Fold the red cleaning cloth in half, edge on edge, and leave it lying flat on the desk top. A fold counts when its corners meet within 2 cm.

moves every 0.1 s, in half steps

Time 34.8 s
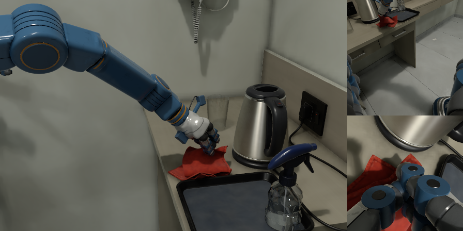C523 R522612466568572515553465423000t500499614i519500615m479503617e438531414 L359575511584525452449504414115t500572616i515429617m485429617e280496510

R480520502
R488528502
R500532500
R510530499
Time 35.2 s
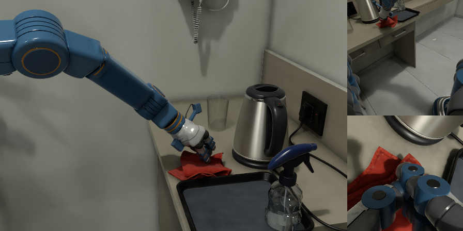C523 R521618466568572515553465423000t500499614i519500615m479503617e437534415 L359575511584525452449504414115t500572616i515429617m485429617e280496510

R518522496
R522514495
R516506497
hold
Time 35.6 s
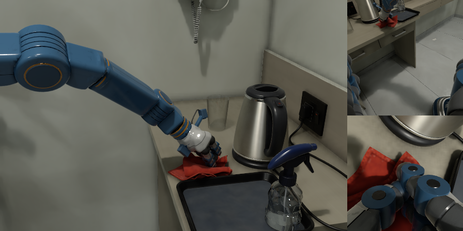C523 R525621466568572515553465423000t500499614i519500615m479503617e437541416 L359575511584525452449504414115t500572616i515429617m485429617e280496510

hold
Ri498497499m503494497
Rt500498500i498504502m503500500
Rt500484504i498519505m503514503
Rt500470503i498530503m507527501
